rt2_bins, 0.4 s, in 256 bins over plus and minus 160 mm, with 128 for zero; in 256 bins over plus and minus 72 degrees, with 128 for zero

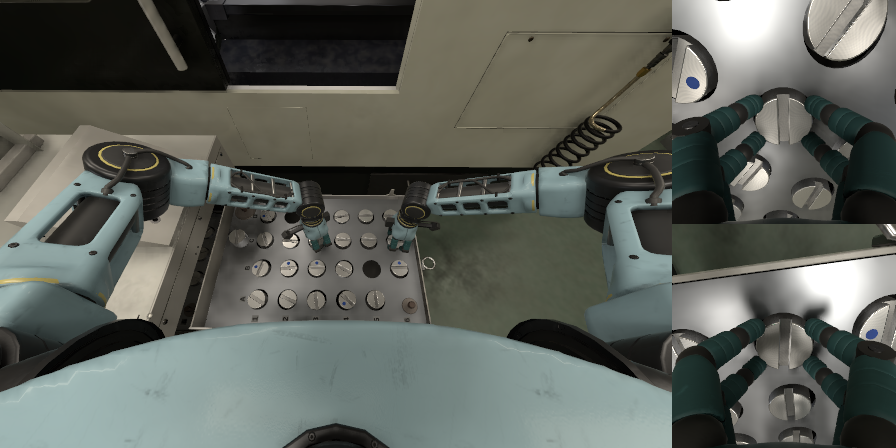R 407 -192 42, 0 0 -100, -99 12 0, 31, tips 19 -23 131, 19 24 131, -19 25 131, -19 -24 131. L 410 62 43, 0 0 -100, 87 49 0, 32, tips 19 24 130, 19 -24 131, -19 -24 131, -19 24 131. Base. Head 0 62. Camera 119 -1 698, 47 0 -88, 0 -100 0

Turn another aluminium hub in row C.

0 128 128 127 128 128 135 217 128 128 128 128 128 128 128 128 128 128 128 128 128 128 126 128 128 91 216 128 128 128 128 128 128 128 128 128 128 128 128 128 128 128 128 128
